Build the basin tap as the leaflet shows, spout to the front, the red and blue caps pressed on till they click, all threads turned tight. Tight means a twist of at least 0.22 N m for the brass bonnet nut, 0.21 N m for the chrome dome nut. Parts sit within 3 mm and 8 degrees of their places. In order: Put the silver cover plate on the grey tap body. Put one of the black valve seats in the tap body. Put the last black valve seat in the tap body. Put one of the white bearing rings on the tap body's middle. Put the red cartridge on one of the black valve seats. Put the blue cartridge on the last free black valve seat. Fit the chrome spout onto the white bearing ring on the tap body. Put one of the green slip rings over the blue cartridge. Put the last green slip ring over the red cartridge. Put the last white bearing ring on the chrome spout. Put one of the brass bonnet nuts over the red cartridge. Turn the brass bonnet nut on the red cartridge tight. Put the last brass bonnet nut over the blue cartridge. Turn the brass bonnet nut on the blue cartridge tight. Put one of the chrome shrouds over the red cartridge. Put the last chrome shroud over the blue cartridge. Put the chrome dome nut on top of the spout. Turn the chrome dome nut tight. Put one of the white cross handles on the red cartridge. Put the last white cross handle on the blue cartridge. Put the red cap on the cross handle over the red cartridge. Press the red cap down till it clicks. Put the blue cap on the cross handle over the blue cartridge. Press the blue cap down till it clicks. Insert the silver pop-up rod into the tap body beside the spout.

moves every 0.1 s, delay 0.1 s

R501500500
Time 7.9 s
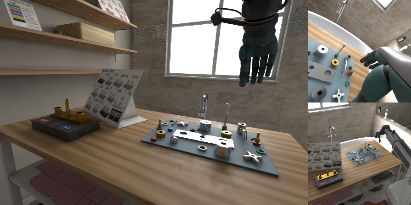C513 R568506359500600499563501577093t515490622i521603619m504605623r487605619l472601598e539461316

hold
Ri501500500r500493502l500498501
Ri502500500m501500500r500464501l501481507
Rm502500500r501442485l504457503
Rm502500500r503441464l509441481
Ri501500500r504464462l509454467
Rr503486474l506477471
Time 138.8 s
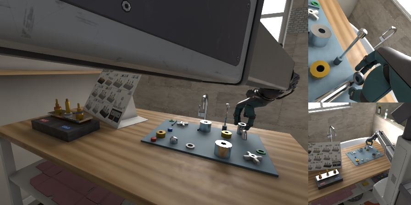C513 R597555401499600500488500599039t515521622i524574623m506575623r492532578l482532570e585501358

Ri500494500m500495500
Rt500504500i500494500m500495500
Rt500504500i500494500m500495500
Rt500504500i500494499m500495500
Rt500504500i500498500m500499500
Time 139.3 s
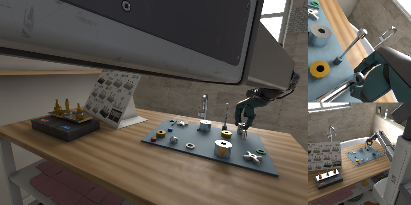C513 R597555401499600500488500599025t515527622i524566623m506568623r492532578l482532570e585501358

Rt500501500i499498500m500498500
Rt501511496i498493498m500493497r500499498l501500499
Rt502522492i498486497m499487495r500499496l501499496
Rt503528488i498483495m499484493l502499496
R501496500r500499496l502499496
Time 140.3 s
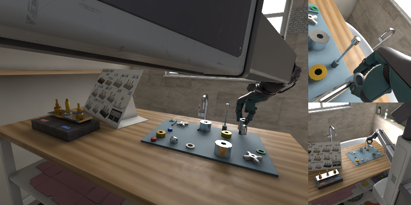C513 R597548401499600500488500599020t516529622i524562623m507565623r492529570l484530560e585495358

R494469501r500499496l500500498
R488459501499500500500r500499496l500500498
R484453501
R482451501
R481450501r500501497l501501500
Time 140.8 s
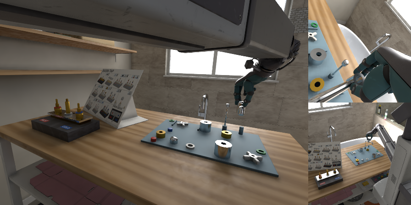C513 R590526401499600499488501599020t515529622i524563623m505565623r492528566l483530557e579476358

R479451501499500501500
R472456502
R464464502
R456476502
R451487502
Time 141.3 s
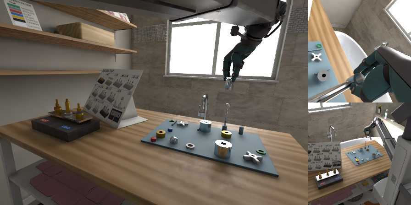C513 R573505402499600498488501599020t515529622i524563623m505565623r493529564l483531557e563458358

R448494503499500501500
R447498503
R447500502
R447500502t502529487
R448499502
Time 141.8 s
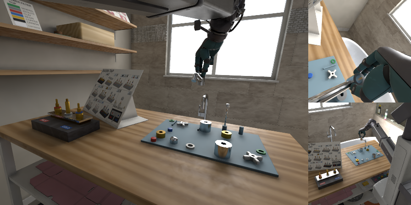C513 R543503404499600498488502599020t515529622i524563623m505565623r493529564l483531557e536457358

R448499502
R448499502499500501500
R448499502
R447499502
R448499502
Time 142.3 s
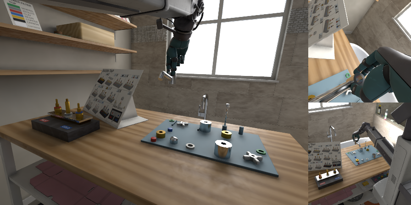C513 R514503406498600497489503599020t514529622i524562623m505565623r493529564l483531557e510457358

R449499502
R448499502499500501500
R448499502
R448499502
R448500502
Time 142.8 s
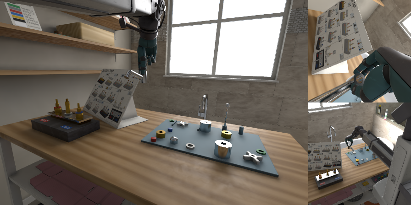C513 R485503408499600496489504599020t514529622i524562623m505565623r493529564l483531557e486457358

R448501502
R448503502499500501500
R449505502
R449508502
R450510502
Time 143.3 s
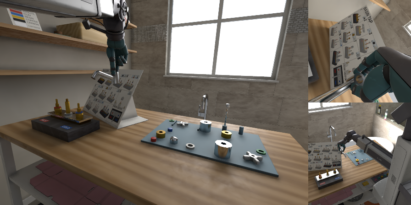C513 R459505409498600495489505599020t514529622i524562623m505565623r493529564l483531557e466458359

R450512502
R450513502
R450513502499500501500
R450513502
R450513502
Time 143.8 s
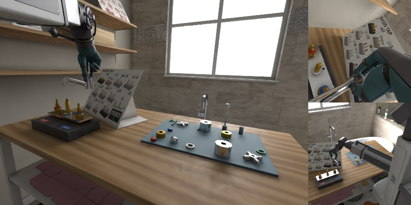C513 R430512411498600494489505599020t514529622i524562623m505565623r493529564l483531557e443463361

R452513502
R462514502500500501500
R473515501
R487509501
R497503501
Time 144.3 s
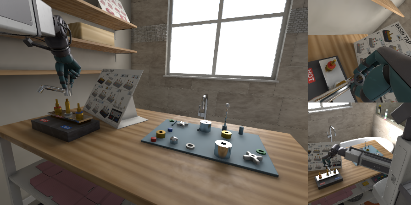C513 R408520412498600494489505599020t514529622i524562623m505565623r493529564l483531557e423470363

hold
R502499500499500501500
hold
hold
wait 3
R503499500
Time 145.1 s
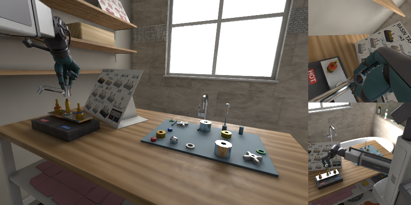C513 R408520412497600494489506599020t514529622i524562623m505565623r493529564l483531557e423470363

hold
hold
R501500501
hold
R501501500501499501500
R499503500503496501500
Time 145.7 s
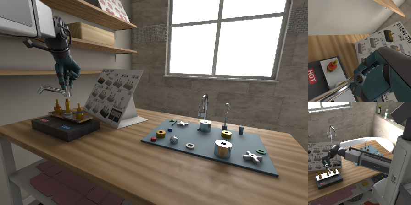C513 R409520412497600494489506599020t514529622i524562623m505565623r493529564l483531557e424471363

R499506500503495501500
R499508500502496502500
R500510500501498502500
R501512500
R501512500
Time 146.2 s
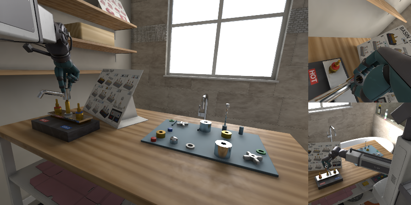C513 R408524412495600498483502599020t514529622i524562623m505565623r493529564l483531557e425475362

R501512500
R501513501
R501513501
R501512501
R501512500
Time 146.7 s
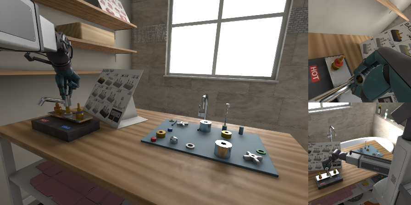C513 R408531412495600498483502599020t514529622i524562623m505565623r493529564l483531557e425481362

R501513500
R500513501
R500510501
R501505500
R501501500501500500500
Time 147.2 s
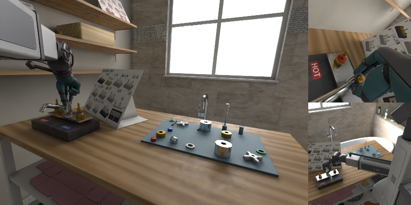C513 R408538412495600497483502599019t513530622i523562623m505566623r493529564l483531557e425486362

hold
hold
R501500501500501500500
R501501501500502500500t504522491i498489497m500488495
Rt501508498i499496499m500496499r500500499l500500501
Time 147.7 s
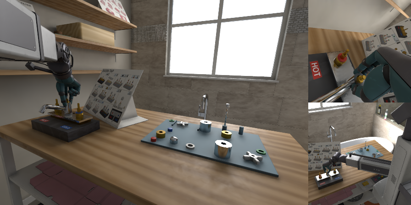C513 R408539412496600498484501599020t513530622i523562623m505566623r493529564l483531557e424487362

Rt500499500i500501500m500501500r500500499l501500500
R501499500r499500500l501500500
Ri500501500m500501500r499500500l501500500
Rt500500499i500501500r500500499l500500501
Rt500498500i500503500m500503500r501500500
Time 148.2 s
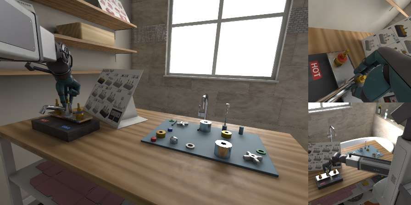C513 R407539412496600498485501599024t513527622i523564623m505568623r492529565l484531556e424487361

Rt501493500i500507500m500507499r500500503l500499503
Rt502493500i500508500m501506499r499501506l500500508
Rt502496500m501503500l499500506
Ri500503500m501500500l499502509
Rt501501500r500501503
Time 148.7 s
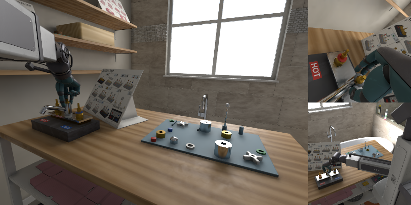C513 R407539412496600498485501599038t514521622i523572623m506574623r492530571l482530563e424487361

Rl500501506
Rr499501503
R501499500r499501503l501501502
R501498500l501501502
R501494501r500500502
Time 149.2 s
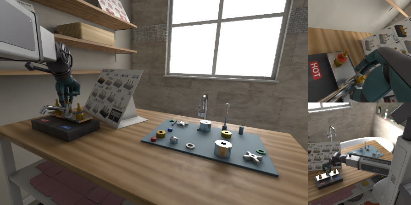C513 R407539412496600498485501599037t515522622i524573623m506574623r491531576l481532570e424487361

R502481501
R502470500
R502478500
R501492500
hold
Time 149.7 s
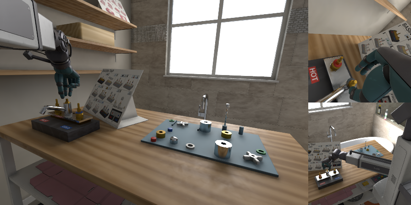C513 R408529412496600498485501599037t515522622i524573623m506574623r491531578l482532571e424479361

hold
Ri500501500
Rt500497501i500505500m500496499
Rt500487502i498515500m499488495
Rt500477502i496523498m499475484
Rt500474500i493523496m500469469
Rt500481498i494515496m501477471
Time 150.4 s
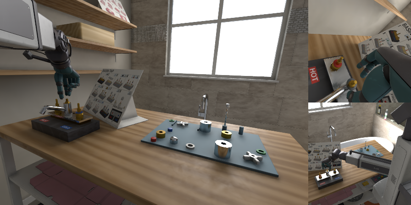C513 R407529412496600498485501599050t515509624i522588623m505560616r491531578l482532571e424479361

Rm501491486
Rm501497493
hold
R505497501t500502500i500499500
R518486504500502500500t500506500i500495501
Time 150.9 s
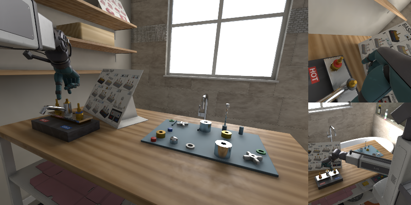C513 R407529412496600498485501599065t515490622i516603619m506537588r491531578l482532571e424479361

R533473508500504500500t500509500i499493502
R540467509500504500500t500510500i499491503
R541467509500504500500t500509499i500491501
R541467509500504500500t500510492i500489493
R541467510500505499500t500511487i500489488
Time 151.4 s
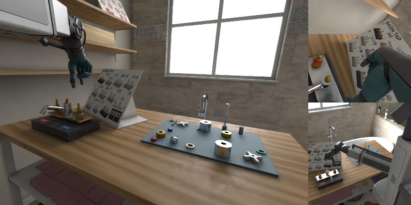C513 R423516415495600499491501600047t515502622i515592621m506537587r491531578l482532571e436468364

R542470510500505499500t500509487i501490485
R544474510500504499500t501509491i502491490
R547480511500504500500t501506496
R549486511500505500500t501505498
R551492511500505499500t500504498i500497500
